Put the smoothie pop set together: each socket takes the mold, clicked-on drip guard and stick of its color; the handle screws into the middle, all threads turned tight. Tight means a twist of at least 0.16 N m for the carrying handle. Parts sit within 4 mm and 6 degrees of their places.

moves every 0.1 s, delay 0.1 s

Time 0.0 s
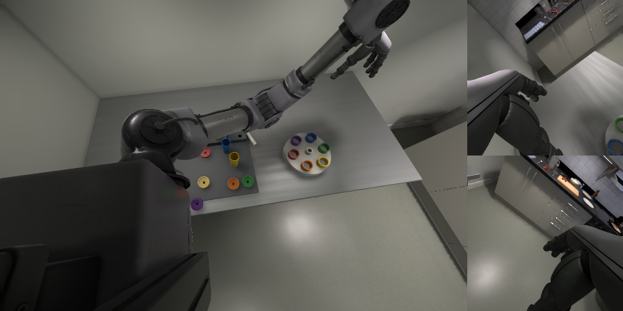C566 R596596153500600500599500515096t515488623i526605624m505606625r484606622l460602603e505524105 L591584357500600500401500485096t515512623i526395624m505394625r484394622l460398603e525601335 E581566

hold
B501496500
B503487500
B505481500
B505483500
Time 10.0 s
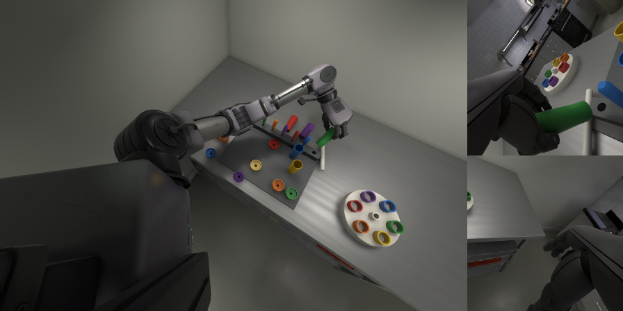C565 R595598153500600500599500515096t515488623i526605624m505606625r484606622l460602603e504526105 L603637333542589481474532591030t515477624i522433626m505432625r488458556l472461551e508623335 E581566

L524495458504510486500
L524494456504511486500
L523494454504512485500
L522494454504511485500
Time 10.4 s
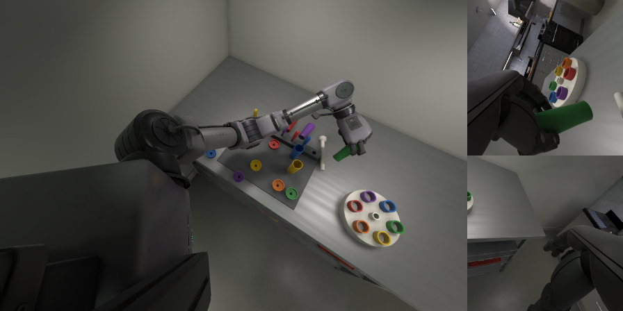C565 R595598153500600500599500515096t515488623i526605624m505606625r484606622l460602603e504526105 L614634314557579478496529596030t515477624i522433626m505432625r488458556l472461551e517625322 E581566

L520495454504510486500
L520495453504510486500
L520495452504510486500
L521494451504511487500
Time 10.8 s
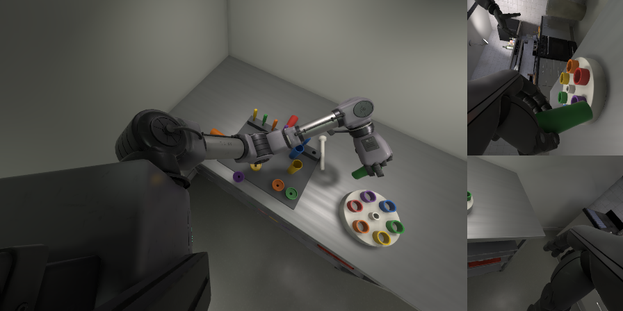C565 R595598153500600500599500515096t515488623i526605624m505606625r484606622l460602603e504526105 L624632293569567473517522596030t515477624i522433626m505432625r488458556l472461551e524625307 E581566

L521494451504510487500
L521494451504509487500
L520495451504509488500
L521495453503508489500
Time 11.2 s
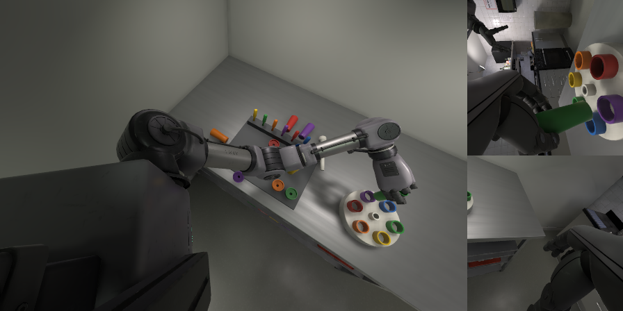C565 R595598153500600500599500515096t515488623i526605624m505606625r484606622l460602603e504526105 L633629271577554466534511593030t515477624i522433626m505432625r488458556l472461551e531619293 E581566

L520500454503508490500
L517507460503507492500
L512512473502504494500
L506514487501502496500
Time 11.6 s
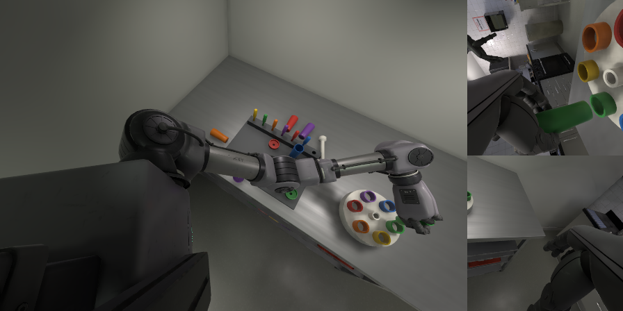C565 R595598153500600500599500515096t515488623i526605624m505606625r484606622l460602603e504526105 L641630252579545459546501589030t515477624i522433626m505432625r488458556l472461551e537611284 E581566

L501510497
L500503500
hold
hold
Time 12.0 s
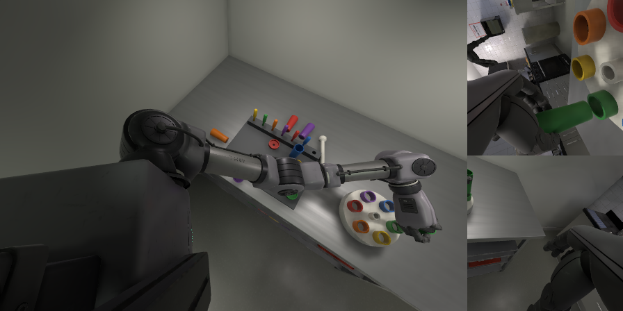C565 R595598153500600500599500515096t515488623i526605624m505606625r484606622l460602603e504526105 L642633251580543458547500589030t515477624i522433626m505432625r488458556l472461551e537611284 E581566

L500502501500500501500
L500504501501500502500
L500504501501500502500
L500505501500500502500
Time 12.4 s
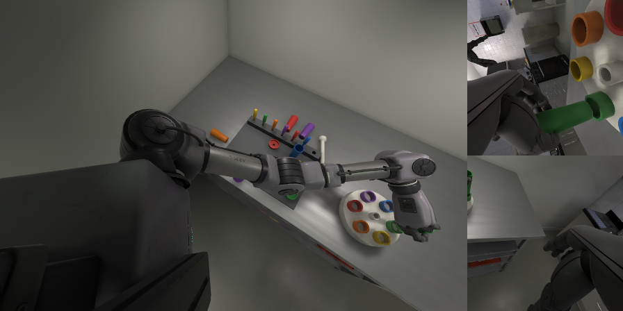C565 R595598153500600500599500515096t515488623i526605624m505606625r484606622l460602603e504526105 L642634251579545459547500589030t515477624i522433626m505432625r488458556l472461551e537610284 E581566

L501506501500500502500
L501505501
L500505500
L500506500
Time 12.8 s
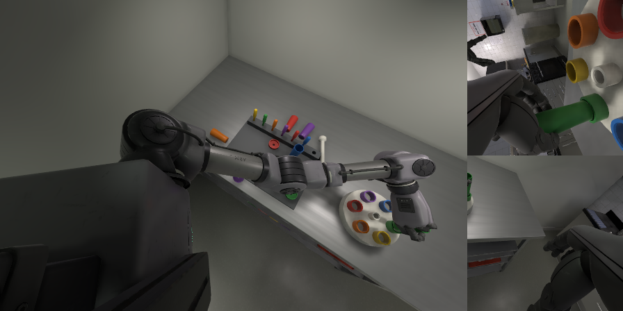C565 R595598153500600500599500515096t515488623i526605624m505606625r484606622l460602603e504526105 L642636251578547459547501588030t515477624i522433626m505432625r488458556l472461551e538609284 E581566

L500506500
L500505500
L500506500
L500506500
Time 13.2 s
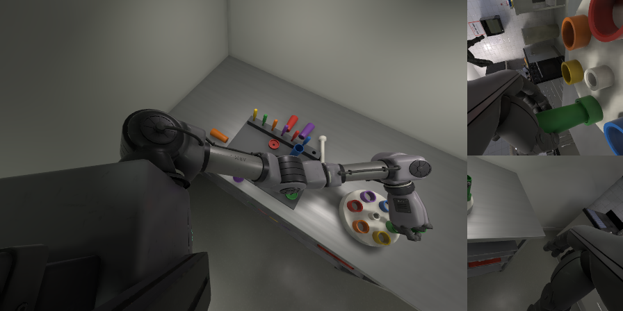C565 R595598153500600500599500515096t515488623i526605624m505606625r484606622l460602603e504526105 L642639251578547459547501588030t515477624i522433626m505432625r488458556l472461551e538609285 E581566

L500505500
L500506500
L500506500
L500505500
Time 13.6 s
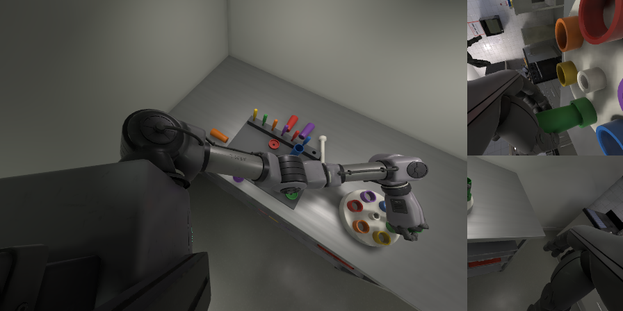C565 R595598153500600500599500515096t515488623i526605624m505606625r484606622l460602603e504526105 L642642251578547459547501588030t515477624i522433626m505432625r488458556l472461551e538609285 E581566

L500505500
L500500500
L499499501t504481495r500499500l500499500
hold
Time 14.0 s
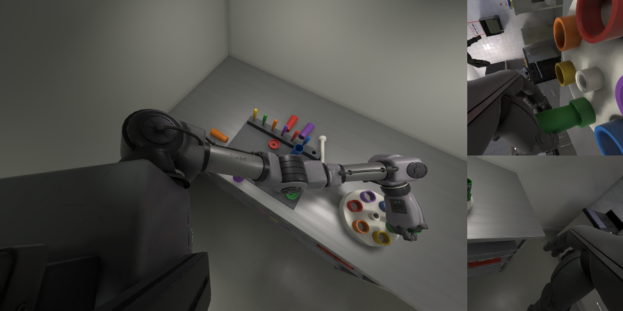C565 R595598153500600500599500515096t515488623i526605624m505606625r484606622l460602603e504526105 L642642251578547459547501589030t515477624i522433626m505432625r488457556l472461551e538608285 E581566

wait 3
Lt502483496i499510497m500507498
Lt501492499i500505499m500503499
Lt500501500i500499500m500500501
L500500500m500499500
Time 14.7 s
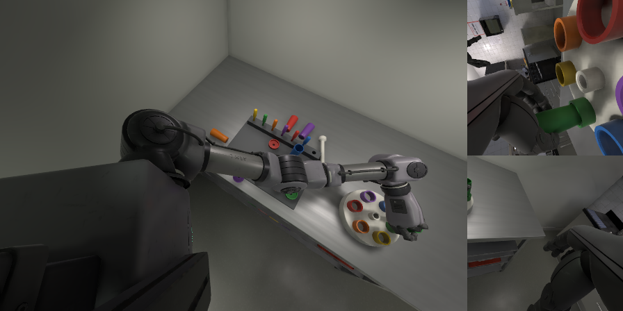C565 R595598153500600500599500515096t515488623i526605624m505606625r484606622l460602603e504526105 L642642251578547459547501588031t515478624i522432626m505432625r488457556l472460551e538608285 E581566

Li500499500
Lt501500500i500499500m500499499
Lt500501500i500498500m500498500
Lt500506500i501494500m500494500r500501502l500501501
Lt500508500i501491500m500492500r500501505l500501504
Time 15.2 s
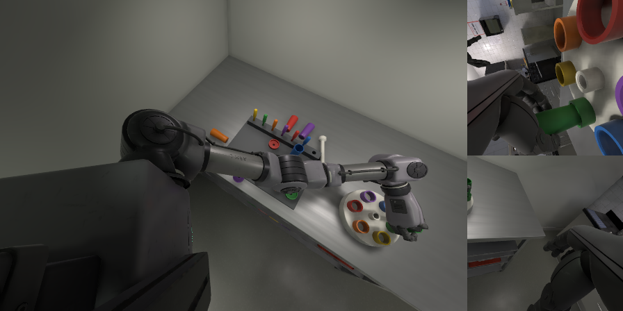C565 R595598153500600500599500515096t515488623i526605624m505606625r484606622l460602603e504526105 L642642251578547459547501589035t515480624i523429626m505429625r488457556l472460551e538608285 E581566

Lt500505500r500501505l500501504
Lt500501500r500501505l500501505
L499498501r500501505l500501504
L495491503t500502500i500497499m500497500r500501504l500501504
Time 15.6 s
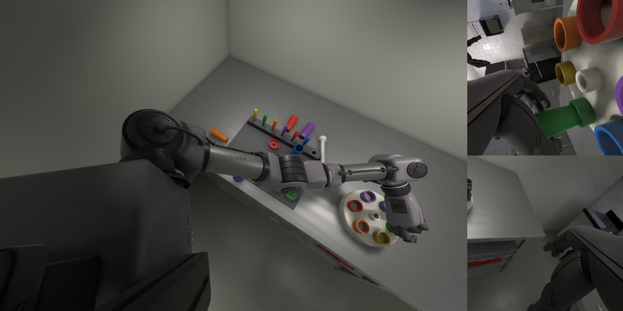C565 R595598153500600500599500515096t515488623i526605624m505606625r484606622l460602603e504526105 L642641251578547459547501589049t515486624i523421626m505422625r488458562l473461556e538609285 E581566

L490485506500500501500r500501503
L485482516500497504500i500498500
L480483528499494507500
L479492538498492510500
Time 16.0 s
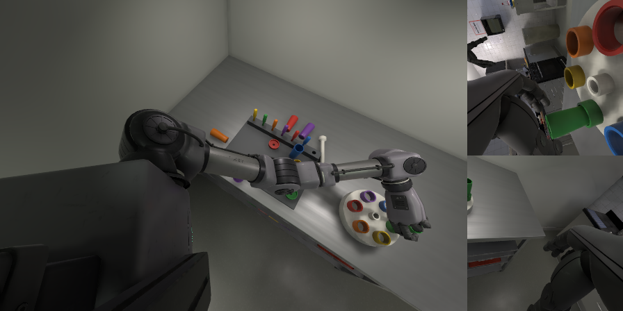C565 R595598153500600500599500515096t515488623i526605624m505606625r484606622l460602603e504526105 L638636255578549460545502589053t515487624i524419625m505419625r489460566l473462559e534615285 E581566

L480501543497490513500
L483505542497489514500
L484505540497489515500
L485504538497488515500
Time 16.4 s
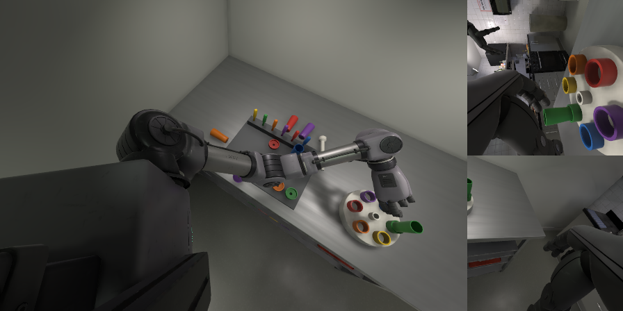C565 R595598153500600500599500515096t515488623i526605624m505606625r484606622l460602603e504526105 L628636275572563470528513595054t515488624i524419626m505419625r489460566l473462559e527624296 E581566

L486504536498488514500
L486505535498489514500
L486504534497489514500
L487504534497488515500
